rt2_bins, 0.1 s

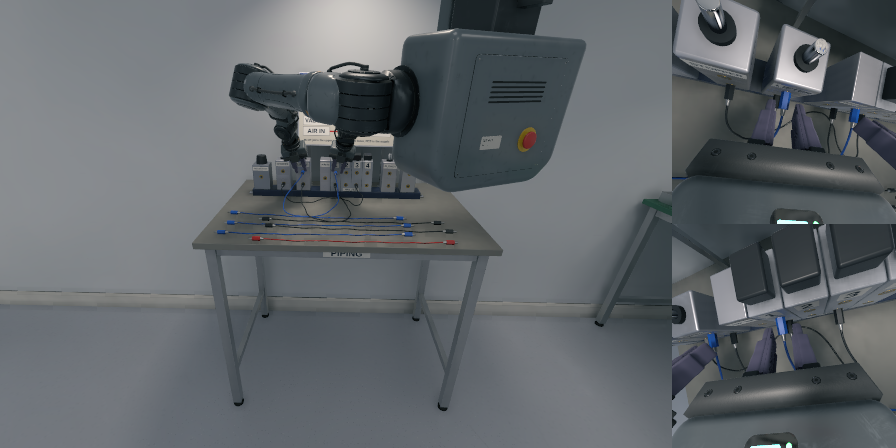R 643 27 142, 53 -5 -85, -41 -89 -21, 25. L 704 168 140, 39 -36 -85, -37 -90 21, 25. Base. Camera -524 539 504, 82 -36 -44, -39 -92 2

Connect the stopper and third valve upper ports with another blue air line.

0 113 125 131 127 130 113 186 121 140 132 130 129 142 186 128 128 128
